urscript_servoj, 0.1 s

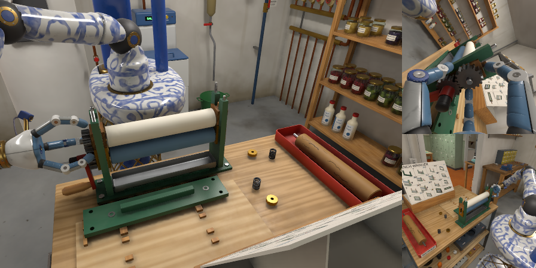R joints 65 69 24 76 33 107 -82, 416 -168 165, 1 100 -2, 86 0 50, 67, tips 0 -41 146, 36 21 147, -36 21 147. Torso joints 584. Base. Camera 987 -125 519, -77 34 -54, 39 92 2
servoj([1.1289, 1.2107, 0.4228, 1.3331, 0.5754, 1.8639, -1.4329])
rq_move(135)
set_thumb([0.000, -0.041, 0.146])
set_index([0.036, 0.021, 0.147])
set_middle([-0.036, 0.021, 0.147])
set_torso([0.584])
set_base([0.000, 0.000, 0.0000])

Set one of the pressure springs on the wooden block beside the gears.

servoj([1.1285, 1.2174, 0.4218, 1.3163, 0.5748, 1.8735, -1.4281])
set_thumb([0.000, -0.042, 0.146])
set_middle([-0.036, 0.021, 0.146])
set_base([0.000, 0.000, -0.0001])
